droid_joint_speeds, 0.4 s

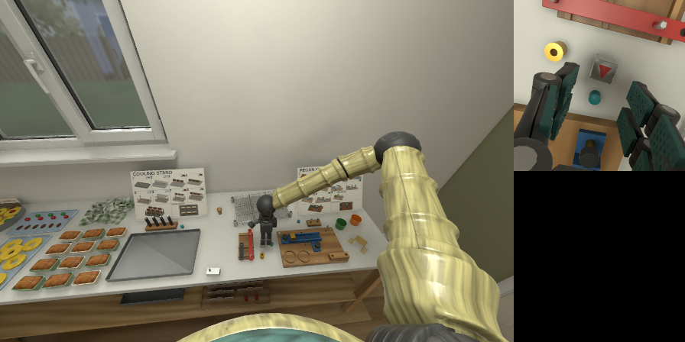R joints 101 46 46 119 79 56 1, 594 -215 86, 0 -1 -100, 96 -29 0, 52. Torso joints 821. Base. Camera 135 -25 864, 77 -24 -60, -30 -95 0

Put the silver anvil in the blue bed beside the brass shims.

[-0.03, -0.03, 0.00, -0.02, -0.01, -0.02, 0.02, 0.54, 0.000, 0.000, 0.000, 0.000]
